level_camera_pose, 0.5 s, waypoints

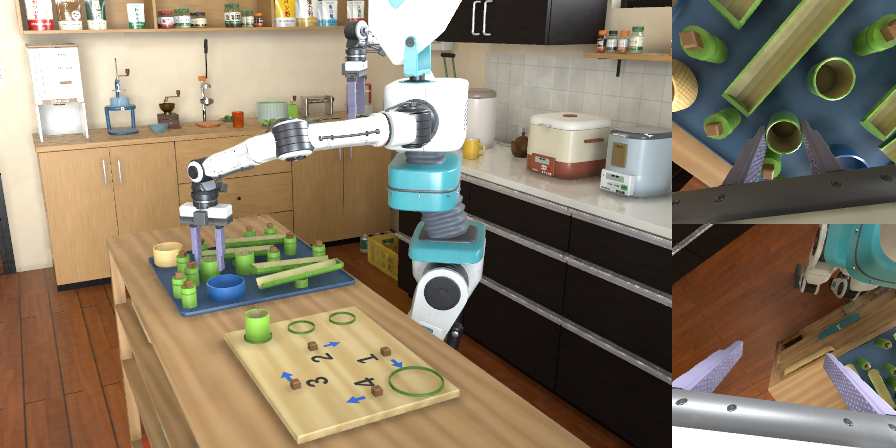R 64 282 2174, 0 100 0, -24 0 -97, 128. L -343 612 1649, 0 100 0, 97 0 -23, 51. Base. Camera 656, 0 29 96, 100 1 0
R516570794500600500476500403128 L414653662500600500597500477051 B500500500

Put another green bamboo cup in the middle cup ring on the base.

L418641658500600500597500477046
